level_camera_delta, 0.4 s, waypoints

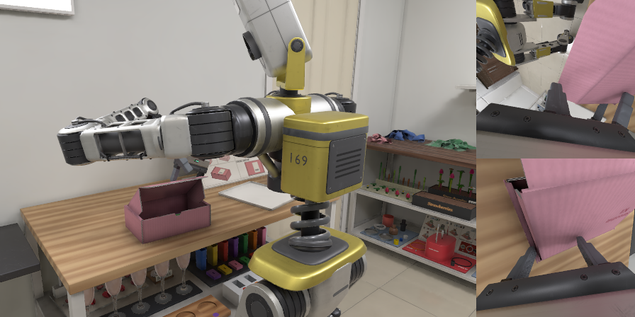R -184 401 1186, -31 93 -22, -75 -38 -54, 80. L -147 289 1043, 59 80 -7, -52 45 73, 0. Base. Camera 505, 0 24 97, 100 -1 0

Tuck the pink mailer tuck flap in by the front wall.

R500509499501500498501 L503527495505500504500
